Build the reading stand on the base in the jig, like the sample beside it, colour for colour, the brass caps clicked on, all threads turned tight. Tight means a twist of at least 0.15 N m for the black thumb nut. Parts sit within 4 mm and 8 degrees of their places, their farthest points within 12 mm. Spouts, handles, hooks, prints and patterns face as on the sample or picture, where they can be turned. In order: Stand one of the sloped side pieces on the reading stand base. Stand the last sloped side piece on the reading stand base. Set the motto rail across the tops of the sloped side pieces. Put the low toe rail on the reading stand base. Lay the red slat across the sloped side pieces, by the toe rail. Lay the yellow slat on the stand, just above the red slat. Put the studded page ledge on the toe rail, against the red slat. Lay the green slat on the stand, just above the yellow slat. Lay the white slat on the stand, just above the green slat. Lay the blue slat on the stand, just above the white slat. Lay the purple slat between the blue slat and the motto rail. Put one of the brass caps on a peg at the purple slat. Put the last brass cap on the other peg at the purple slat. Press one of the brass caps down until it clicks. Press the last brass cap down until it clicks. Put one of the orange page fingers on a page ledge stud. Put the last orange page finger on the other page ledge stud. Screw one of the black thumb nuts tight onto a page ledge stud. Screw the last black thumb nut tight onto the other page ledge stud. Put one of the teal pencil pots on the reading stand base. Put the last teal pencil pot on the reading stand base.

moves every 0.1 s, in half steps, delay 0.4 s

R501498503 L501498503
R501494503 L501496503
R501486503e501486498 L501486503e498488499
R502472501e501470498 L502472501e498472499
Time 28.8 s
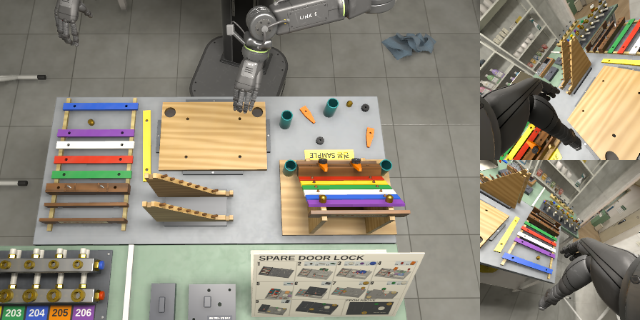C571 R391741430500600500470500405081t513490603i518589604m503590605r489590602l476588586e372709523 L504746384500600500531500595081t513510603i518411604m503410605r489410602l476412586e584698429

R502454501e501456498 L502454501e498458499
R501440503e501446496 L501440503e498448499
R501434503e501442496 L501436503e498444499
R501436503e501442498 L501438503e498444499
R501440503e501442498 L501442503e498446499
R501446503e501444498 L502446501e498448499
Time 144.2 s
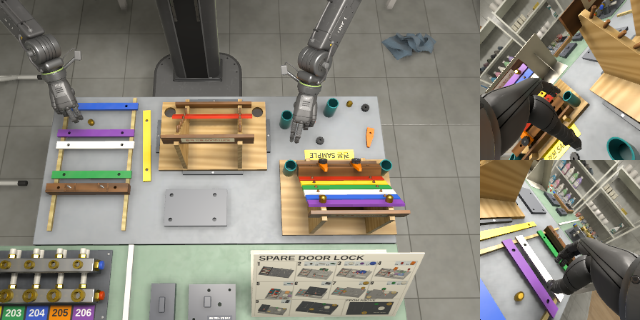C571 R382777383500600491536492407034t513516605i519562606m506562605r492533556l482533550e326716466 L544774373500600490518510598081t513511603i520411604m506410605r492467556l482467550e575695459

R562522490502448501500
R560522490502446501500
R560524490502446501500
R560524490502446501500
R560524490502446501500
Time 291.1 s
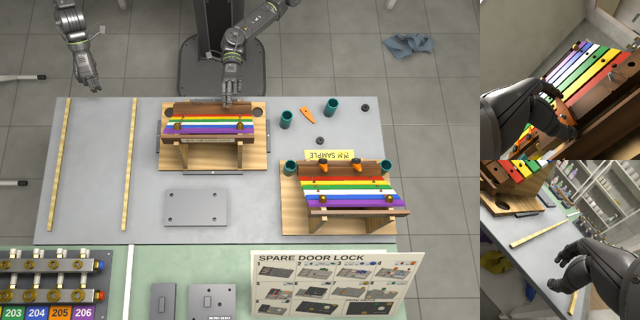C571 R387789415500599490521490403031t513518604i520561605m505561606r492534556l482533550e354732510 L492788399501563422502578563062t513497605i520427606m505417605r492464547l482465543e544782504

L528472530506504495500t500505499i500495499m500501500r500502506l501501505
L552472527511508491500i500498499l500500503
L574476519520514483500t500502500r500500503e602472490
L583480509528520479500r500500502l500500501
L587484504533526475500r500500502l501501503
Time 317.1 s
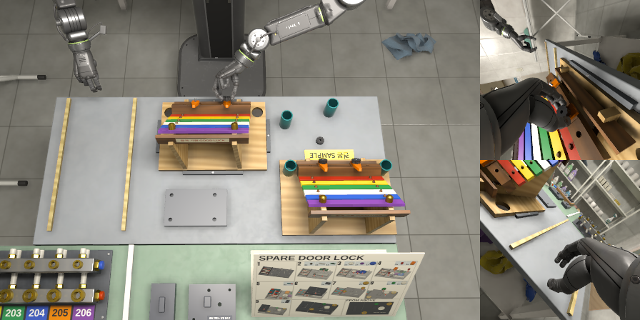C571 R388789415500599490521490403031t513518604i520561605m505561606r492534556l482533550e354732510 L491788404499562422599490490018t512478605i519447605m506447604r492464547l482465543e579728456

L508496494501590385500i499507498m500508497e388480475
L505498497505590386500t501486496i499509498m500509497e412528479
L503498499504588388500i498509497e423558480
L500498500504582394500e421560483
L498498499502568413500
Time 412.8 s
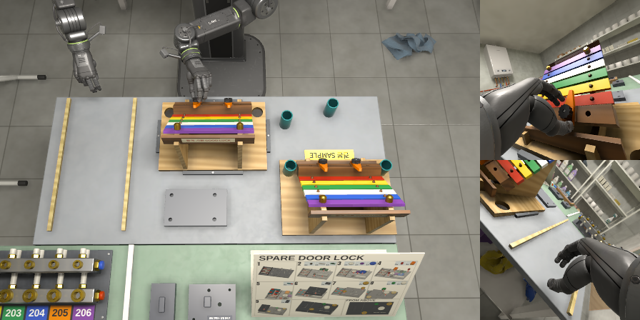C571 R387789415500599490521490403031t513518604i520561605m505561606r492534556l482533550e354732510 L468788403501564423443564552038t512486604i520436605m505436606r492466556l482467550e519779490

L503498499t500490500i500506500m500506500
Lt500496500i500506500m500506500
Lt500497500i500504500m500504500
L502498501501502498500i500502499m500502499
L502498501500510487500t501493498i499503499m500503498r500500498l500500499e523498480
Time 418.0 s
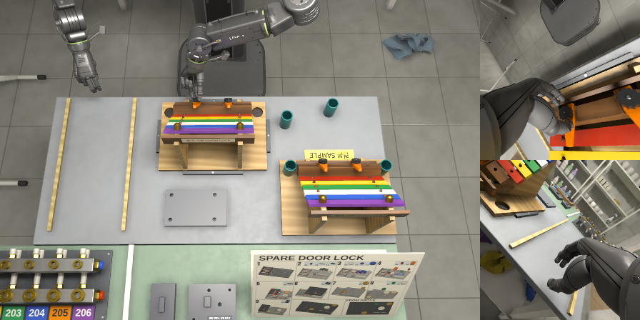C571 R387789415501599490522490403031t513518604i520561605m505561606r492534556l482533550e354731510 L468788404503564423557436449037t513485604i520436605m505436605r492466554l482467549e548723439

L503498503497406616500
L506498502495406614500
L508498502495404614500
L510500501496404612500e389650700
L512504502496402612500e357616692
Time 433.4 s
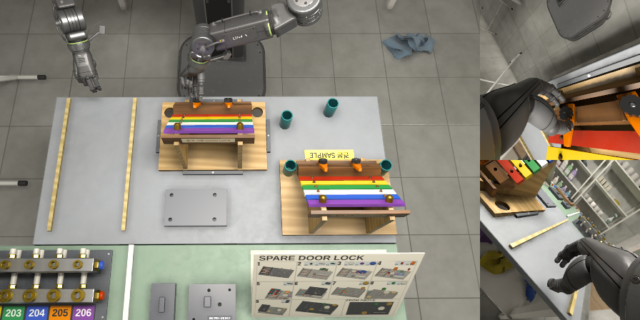C571 R387789415501599490522490403031t513518604i520561605m505561606r492534556l482533550e354732510 L468788404503564423557436449037t513486604i520436606m506436605r491466555l481467549e548723439

L506498502495406614500
L508500501495404614500
L510502501496404612500e386650701
L512504502496402612500e355616693
L511508504497402610500e345576659
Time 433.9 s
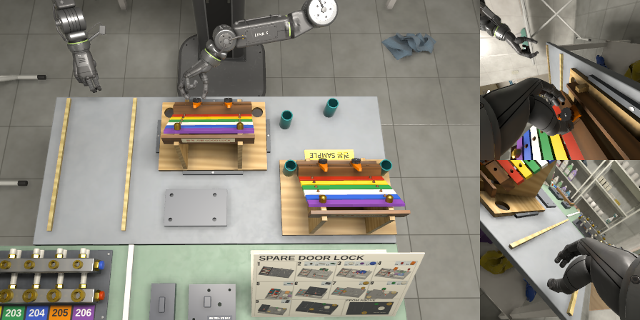C571 R387789415500599490521490403031t513518604i520561605m505561606r492534556l482533550e354732510 L467787404501565424599509509037t513486604i520436606m506436605r491466555l482467550e560760465

L510508503497402610500e346540617
L505504504496404612500e366514558
L501500503495406610500e396496498
L499496502495412603500e420484454
L499496502494426584500e442480438
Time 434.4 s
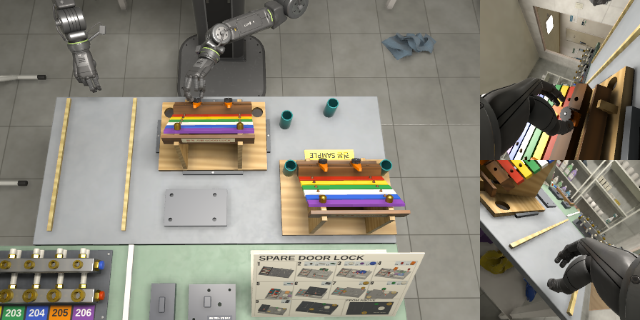C571 R387789415500599490521490403031t513518604i520561605m505561606r492534556l482533550e354732510 L468787403501565424544568559037t513486604i520436606m506436605r491466555l482467550e535782497

L501496503495444563500e460478441
L501496503496466539500
L501496503498482520500
hold
L499498502
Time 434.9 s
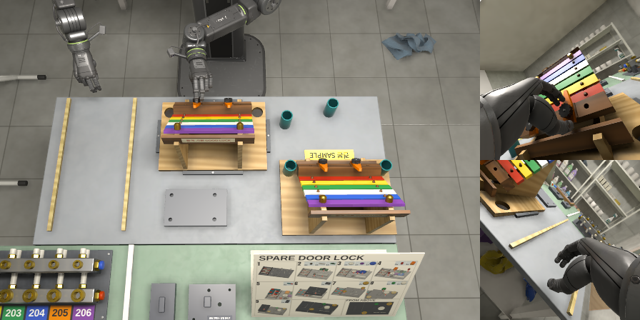C571 R387789415500599490521490403031t513518604i520561605m505561606r492534556l482533550e354732510 L469788403501565424463571560037t513486604i520436606m506436605r491466555l482467550e522781495

hold
hold
Lt500497500i499504500m500503500
L502500501t500492500i499506500m500508500
L500498500t500489500i500506500m500511500e501498490
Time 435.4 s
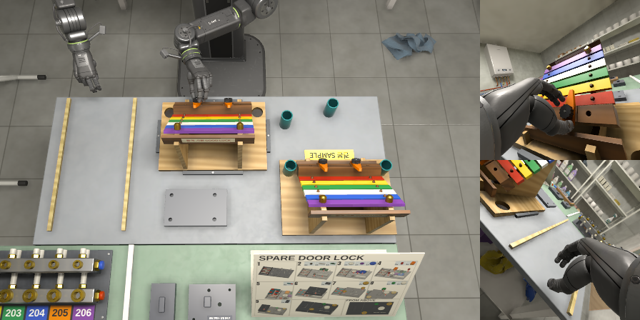C571 R387789415500599490521490403031t513518604i520561605m505561606r492534556l482533550e354732510 L469788403501564423443564552037t513486604i520436606m506436605r491466555l482467550e519779490

L501496498t500496500i500506500m500505500
Lt500496500i500506500m500504500
L500496500501502498500t500495499i500503499m500502499
L502498501499510489500t501489497i499504498m499505498r500500498l500500498e516500488
L502498501500522475500t502486496i499505498m499505497l501500498
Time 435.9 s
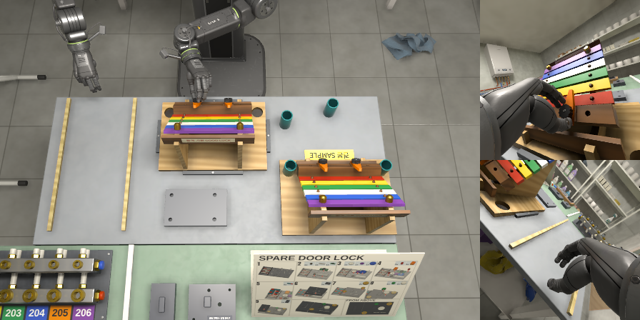C571 R387789415500599490521490403031t513518604i520561605m505561606r492534556l482533550e354732510 L468788403501564423443564552022t513478605i520442606m506445605r491466555l482467550e519779489

L502500501501540452500t502485495i499506498m500507497r500500497e557506499
L502498501501558429500i499507498l501500498
L501498503501574412500t501483495i499509497m500508497r500500498
L501498503502582402500t501481494i499510497m499509497r500500498l500500498
L501500503500586399500t501479492i499511496m499510496r500500498l500500498
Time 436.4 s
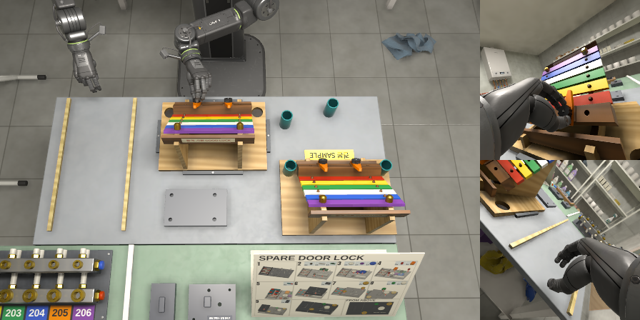C571 R387789415500599490521490403031t513518604i520561605m505561606r492534556l482533550e354732510 L468788402501564423449567554018t512476604i520446605m505446605r491466554l482467549e521779488

L503500503500582401500t500478492r500500498e620452431
L503500503501570418500i498511497r500499498l500499498
L503498503500552439500r500499498
L503498503501534463500
hold
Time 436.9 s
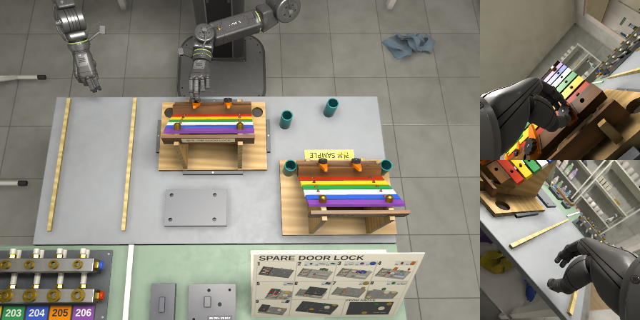C571 R387789415500599490522490403031t513518604i520561605m505561606r492534556l482533550e354732510 L468788402502564424527573562016t514476604i520447605m504448604r492467550l482467546e545776482

Lt497480492i499512496r500499499l500499499
hold
Lt495481493i499511496m501508497
hold
Lt496486495i499508497m500506497r500499499
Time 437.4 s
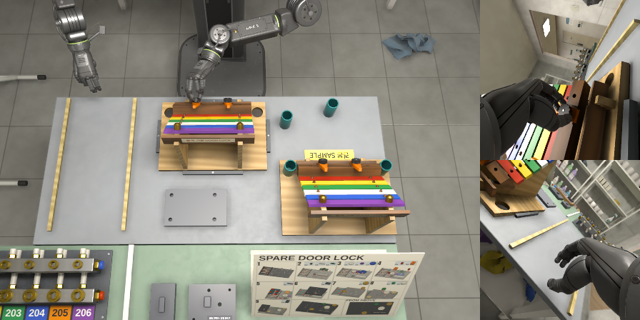C571 R387789415500599490521490403031t513518604i520561605m505561606r492534556l482533550e354732510 L468788402501564423566557549016t516475604i519446605m504448604r492466548l482466544e554770474

Lt499495499i499503500m500502499r500499500
L501496504499498502500t501500500i500499500m499500500r500501500
L501496504499492508500t501501500i500499500m500499500r500501500
L501496504500482521500t500501500i500498500m500498500
L501496504498468539500t499501500i500498500m500497500
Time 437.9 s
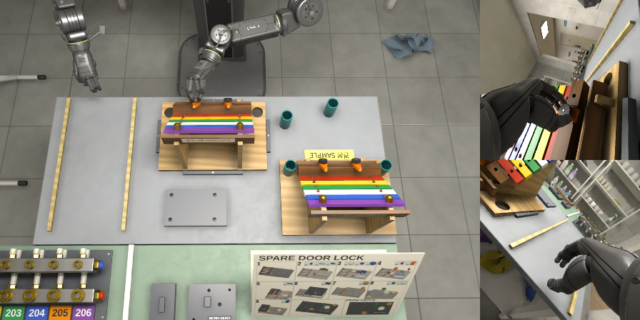C571 R387789415500599490521490403031t513518604i520561605m505561606r492534556l482533550e354732510 L468788402501564423566557549016t515476604i520446605m505448605r492464547l482465543e554770474

L501496504498452558500t499505500i500494500m500494500r500500501l500500501e434544557
L501498504498440573500t498508499i500492500m500491500r500501503l500500502
L501498504497432581500t498507500l500501503
L501498503497430583500t498503500m501495500r500501505l501502505e391530552
L501500503498432579500r500500504
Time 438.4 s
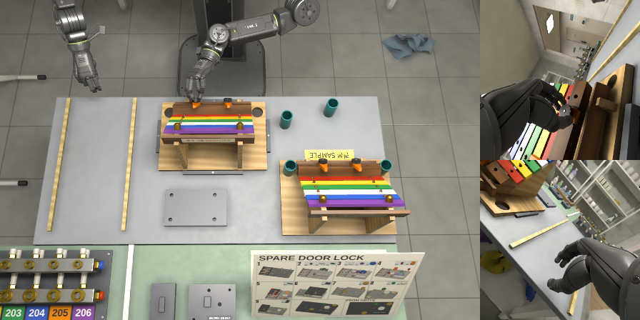C571 R387789415500599490521490403031t513518604i520561605m505561606r492534556l482533550e354732510 L468788402501564423557563553022t516479605i520443605m504445605r492465547l482465543e551772477

L501500503498444566500r500500503l500500502
L501500503499456550500r500500502l500500501
L501500503499472531500r500500502l500500501
hold
Ll500501501
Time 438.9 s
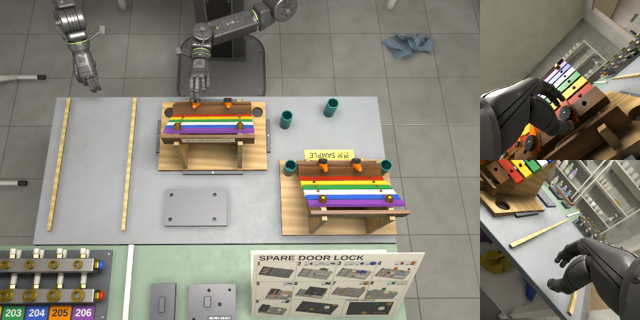C571 R387789415500599490521490403031t513518604i520561605m505561606r492534556l482533550e354732510 L468787403501564424488576564038t513486604i520436605m505436605r492466553l482467548e530780489

hold
L501498503500500500500
hold
Lt499497500i500503500m500502500
L502500501t499492500i500509500m500508500
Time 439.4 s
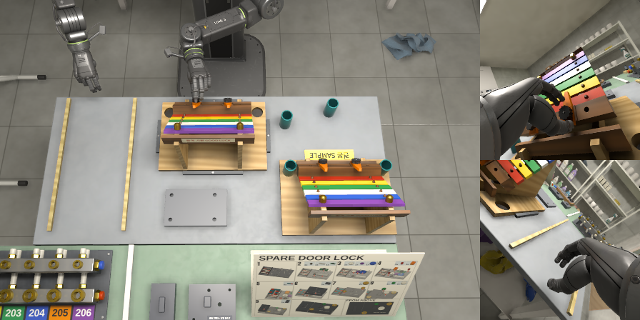C571 R387789415500599490521490403031t513518604i520561605m505561606r492534556l482533550e354732510 L468788403501564423465572560037t513486604i520436605m505436605r492466555l482467550e524780491

L503502499t500492500i500509500m500509500
Lt501494499i499503499m500502499
Lt501500500i500502500m500501500
L502498501t500501500i500502500m500502500
Lt500492498i500505499m500504499r500500499l501500499
Lt501482495i499508497m500508497r500500497l501500498
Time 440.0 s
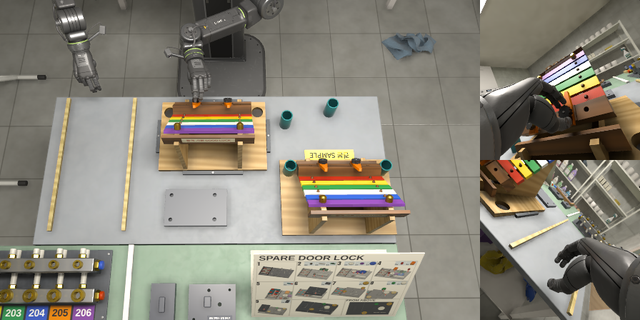C571 R387789415500599490521490403031t513518604i520561605m505561606r492534556l482533550e354732510 L468788402501564423465572560023t513479604i520444605m505443605r492466555l482468550e524780491

Lt502477493i498510497m499510497
Lt502480493l501500498
Lt502480493i498511497m500510497r500500498l501500498
L502498501501508492500r500500498
L504498501500516481500r500500498l500500498
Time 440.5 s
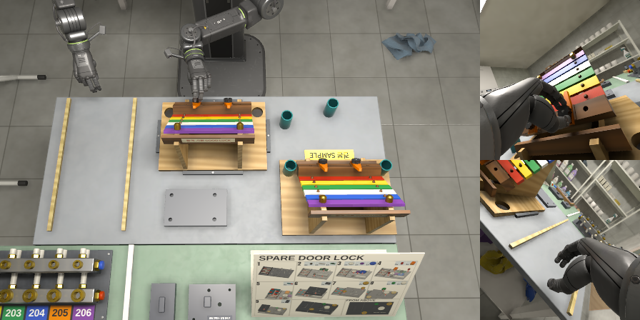C571 R387789415500599490521490403031t513518604i520561605m505561606r492534556l482533550e354732510 L468788402501564423465572560017t513476604i520447604m505445604r492466553l483468549e524780490

L504500501501530465500r500500498l500500498
L504500501501540452500
L502500501501540452500t500479492r500499498l500499498
L504500501500534460500
L502500501500522475500
Lt495479492m499507497r499499499l500499499
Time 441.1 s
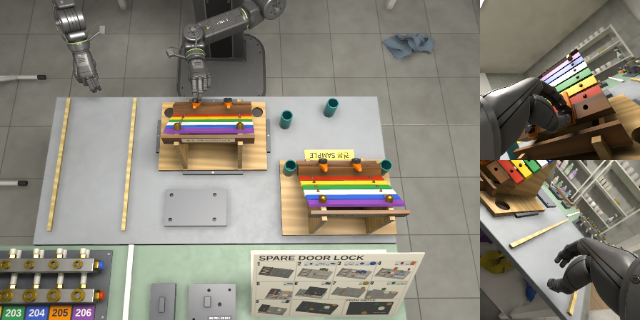C571 R387789415500599490521490403031t513518604i520561605m505561606r492534556l482533550e354732510 L468788402501564423475574562016t514476604i519447605m505447604r492467550l483467545e527780490

hold
hold
Lt493479492r500499499l500499500
hold
hold
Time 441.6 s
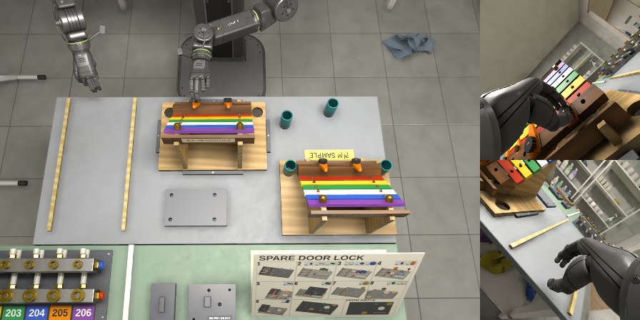C571 R387789415500599490521490403031t513518604i520561605m505561606r492534556l482533550e354732510 L468788402501564423506577564016t518476604i519447605m505448604r492466548l482466543e536779487

L504500501499496504500t493480492e497498495
L501500503499490510500
L502500501500482521500t492480492
L500500500499476529500
L502500501499476531500
L502498501500478527500
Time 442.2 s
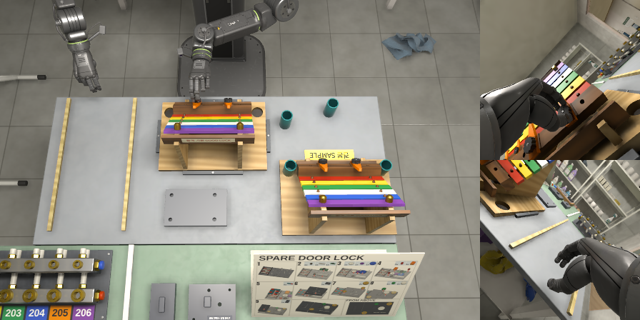C571 R387789415500599490521490403031t513518604i520561605m505561606r492534556l482533550e354732510 L468788402501564423506577564015t516475604i519447605m504447604r492464547l482465543e536779487

Li500510497m501510496
hold
hold
Lt498480493i498507498
hold
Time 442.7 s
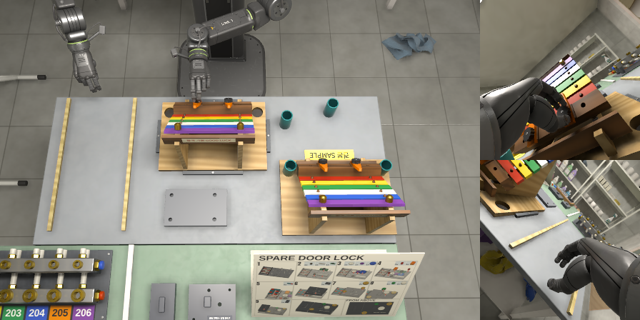C571 R387789415500599490521490403031t513518604i520561605m505561606r492534556l482533550e354732510 L467788402501564423483576563016t511475604i519448605m504446605r492464547l482465543e529780489

hold
L501498503t499488497i499504499m500506498
Lt500498500i500501500m500501500
Lt500501500i501499500m500499500
L501496504i500499500m500498500
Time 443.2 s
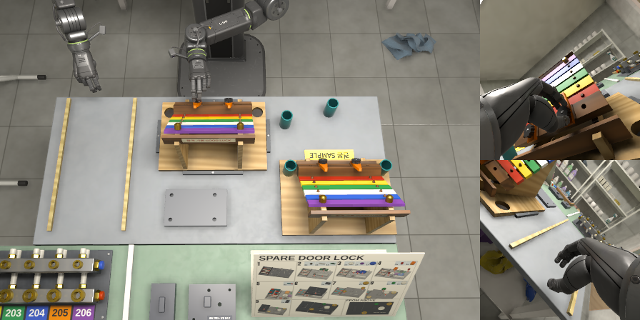C571 R387789415500599490521490403031t513518604i520561605m505561606r492534556l482533550e354732510 L468788402501564423480575563016t511475604i520449605m505446605r492464547l482465543e529780489

L502494507t499501499i500498500m500498500
L502490513t499502500i500497500m500497500
L505482523t500507500i500491500m500493500r500500501l500501502
L513476533503500499500t501512500i500486500m500488500r500501503l500502503
L537474543508502494500t501513500i500485500m500487500r500503504l501502503
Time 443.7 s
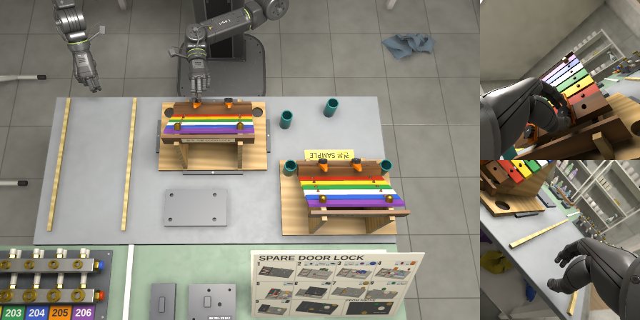C571 R387789415500599490521490403031t513518604i520561605m505561606r492534556l482533550e354732510 L468788402501564423480575563020t511478604i521447605m505444605r492464547l482465543e529780489

L563476545516504490500t501509500i499490500m500492500r500501505l501502503
L590480541524506484500e581502528
L605484531531508481500r500499503e585500531
L614488517536510478500r500500502l500500501e575498536
L616490505541512477500r500500502l500500501e559498540
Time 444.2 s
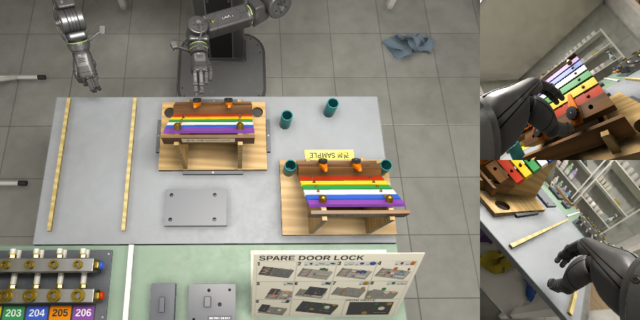C571 R387789415500599490521490403031t513518604i520561605m505561606r492534556l482533550e354732510 L470784408502566425482574565047t512491604i521431605m505430605r492466551l482467546e531781492

L617490495541514477500l500500501e547496532
L616490484541514477500l500500501e539494516
L615494475540516479500e539490496
L613494467542516480500l500499501e550480468
L612496458541516482500
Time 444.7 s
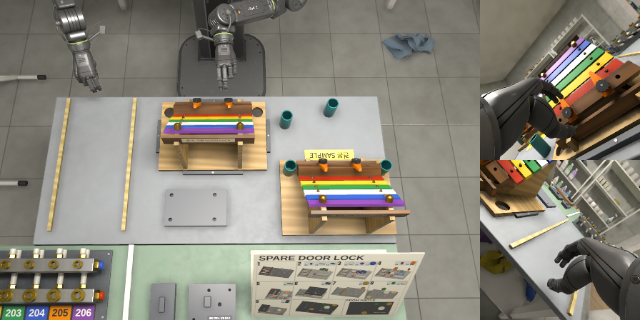C571 R387789415500599490522490403031t513518604i520561605m505561606r492534556l482533550e354732510 L493782412508583444496556583052t512493604i520428605m505429605r492466555l482468549e547781501

L608498450543516482500
L604500443543516484500
L597500438542518486500e579432410
L591502437539516489500e588416408
L587504437535514490500e586408414
